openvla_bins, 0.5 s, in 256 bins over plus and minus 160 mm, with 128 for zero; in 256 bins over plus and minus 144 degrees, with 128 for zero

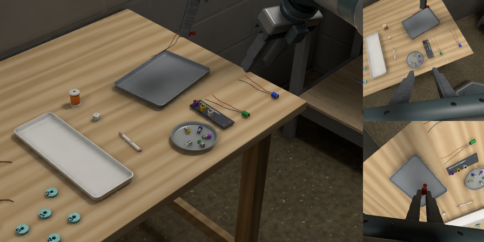R 7 -240 1607, -26 80 54, 7 58 -81, 13. L 166 -127 1305, -32 51 80, 84 -23 48, 50. Camera 956, 1 -79 -61

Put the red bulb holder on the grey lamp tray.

126 134 138 128 126 128 16 128 128 128 128 128 128 101
